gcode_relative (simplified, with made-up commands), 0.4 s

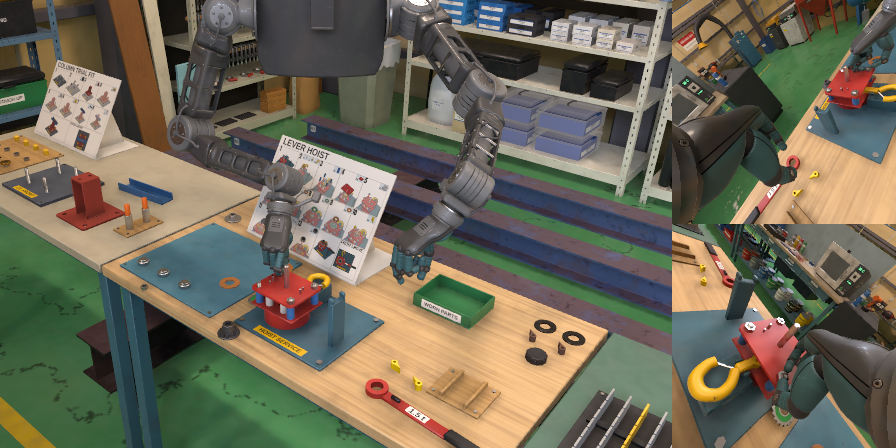R 435 -104 86, 0 1 -100, 97 -23 0, 4, tips 20 35 106, 18 63 107, 6 45 63, -10 43 56. L 667 165 215, -1 0 -100, -32 95 1, 17, tips 15 -25 125, 15 -70 125, 6 -43 74, -10 -40 66. Base. Camera 1833 -68 947, -88 6 -46, 6 100 2

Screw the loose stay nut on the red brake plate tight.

T1 G91 G1 X1.3 Y0.9 Z-0.3 A-0.3 B0.1 C33.4 S11.8
T1 M100 (thumb) -0.4 -5.0 1.2
T1 M100 (index) -0.1 1.5 -0.1
T1 M100 (middle) 0.0 -0.2 3.3
T1 M100 (ring) 0.0 -1.0 3.6
